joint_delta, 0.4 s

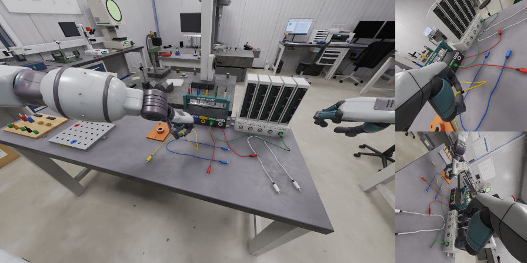R joints 63 71 -18 123 91 -60 -42, 655 -304 264, 53 2 -85, 26 95 18, 9, tips 24 37 133, 26 79 135, 8 54 93. L joints 138 61 -122 126 54 -50 46, 661 220 97, 11 17 -98, -86 50 -1, 0, tips 23 -46 132, 28 -72 135, 9 -56 78. Torso joints 441. Base. Camera 216 23 535, 73 20 -65, 26 -96 0

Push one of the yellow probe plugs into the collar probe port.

R496499498500498502499501t500500501i500500501m500500500 L476461505377723661124500t506477487i504523485m500500500 T502 B500500500
